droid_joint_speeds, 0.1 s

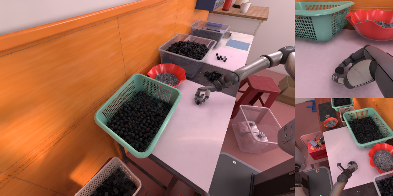R joints 112 72 48 126 53 13 -83, 457 -75 21, -1 76 -65, 100 0 -2, 7, tips 13 25 104, 13 52 105, 6 37 58, -8 34 51. Torso joints 559. Camera 410 498 556, 40 -58 -71, -82 -57 0

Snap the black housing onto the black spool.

[0.01, -0.02, 0.00, -0.01, 0.01, 0.00, 0.01, 1.00, 0.000, 0.000, 0.000, 0.000, 0.000, 0.000, 0.000, 0.000, 0.000, 0.000, 0.000, 0.000, -0.011]
